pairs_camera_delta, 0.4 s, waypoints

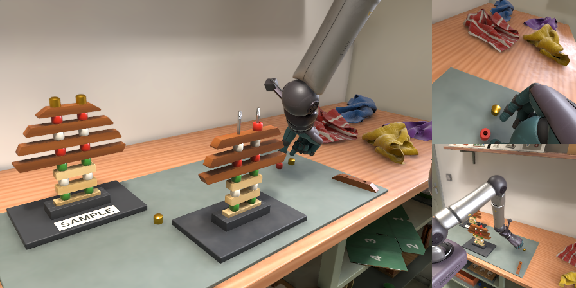R 191 25 958, -31 74 60, 77 -18 61, 16, tips 15 25 124, 16 69 125, 6 43 74, -10 40 66, -22 39 59. Base. Camera 394, 4 -94 -33

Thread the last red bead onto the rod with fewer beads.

position x=-15 y=+23 z=+24 rotation rx=+0.6 ry=+0.2 rz=-0.4 grip=-1 thumb thumb_x=+0 thumb_y=+0 thumb_z=+0 index index_x=+0 index_y=+0 index_z=+0 middle middle_x=+0 middle_y=+0 middle_z=+0 little little_x=+0 little_y=+0 little_z=+0 | base forward=+0 left=+0 turn_left=+0.0
